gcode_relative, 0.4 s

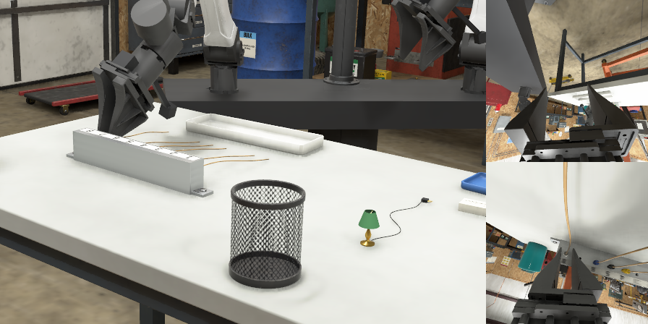R 567 -544 29, 45 -62 -65, 69 70 -19, 20. L 270 68 109, 4 -62 -78, 97 21 -13, 75. Camera 1857 -494 389, -95 13 -30, 13 99 3

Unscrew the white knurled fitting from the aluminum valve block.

T1 G91 G1 X-0.2 Y0.6 Z-3.4 A24.9 B-22.0 C-4.9 S19.5
